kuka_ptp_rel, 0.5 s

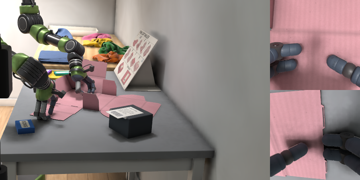R joints 22 15 65 47 -101 67, 504 -279 782, 0 20 -98, 3 -98 -20, 19, tips 0 -19 129, 12 18 130, -12 18 130. L joints -21 0 83 32 -51 85, 534 36 784, 48 8 -87, 0 -100 -9, 36, tips 0 24 125, 12 -26 130, -12 -32 127. Torso joints 697. Base. Camera 1167 -1415 1284, -26 92 -28, 95 29 7

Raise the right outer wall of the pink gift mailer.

R: PTP_REL {A1 -0.69, A2 -0.94, A3 3.20, A4 0.50, A5 -1.00, A6 2.16}
R: GRIP(9.7)
R: SET_middle({middle_x 0.0, middle_y -1.1, middle_z 0.0})
L: PTP_REL {A1 0.08, A2 -0.05, A3 0.08, A4 0.07, A5 -0.06, A6 -0.08}
L: GRIP(36.5)
L: SET_index({index_x 0.0, index_y 1.2, index_z 0.0})
SET_base({forward 0.0, left -0.2, turn_left -0.05})
